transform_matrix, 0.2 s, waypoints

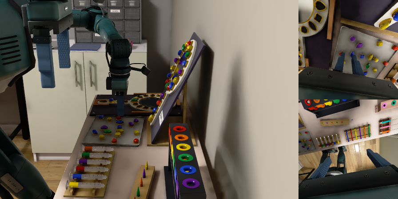R 301 -294 1122, 0 0 -100, 0 -100 0, 110. L 375 181 848, 0 0 -100, 0 -100 0, 22. Base. Camera 458 -885 1290, 1 94 -35, 100 -1 1
right matrix: 1.000 0.000 0.000 0.301 0.000 -1.000 -0.001 -0.294 0.000 0.001 -1.000 1.122; gripper: 0.110
left matrix: 1.000 0.003 -0.004 0.375 0.003 -1.000 0.001 0.181 -0.004 -0.001 -1.000 0.848; gripper: 0.022
base: 0.000 0.000 0.000

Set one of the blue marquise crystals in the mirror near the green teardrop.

right matrix: 1.000 0.000 0.000 0.301 0.000 -1.000 0.000 -0.294 0.000 0.000 -1.000 1.122
left matrix: 1.000 0.003 -0.004 0.371 0.003 -1.000 -0.002 0.166 -0.004 0.002 -1.000 0.840
